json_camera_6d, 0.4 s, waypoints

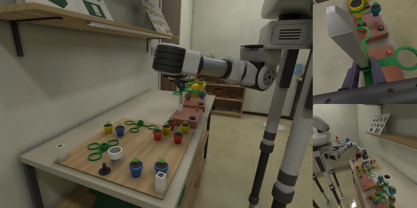R 153 -109 1071, 27 47 84, 93 11 -36, 24. Base. Camera 434, 1 -95 -30
{"arm": {"position": [0.153, -0.109, 1.071], "rotation": [0.265, -0.873, 0.409, 0.926, 0.113, -0.359], "gripper": 0.024}, "base": [0.000, 0.000, 0.000]}

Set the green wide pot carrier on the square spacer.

{"arm": {"position": [0.153, -0.036, 1.093], "rotation": [0.265, -0.872, 0.411, 0.927, 0.113, -0.358], "gripper": 0.020}, "base": [0.000, 0.000, 0.000]}
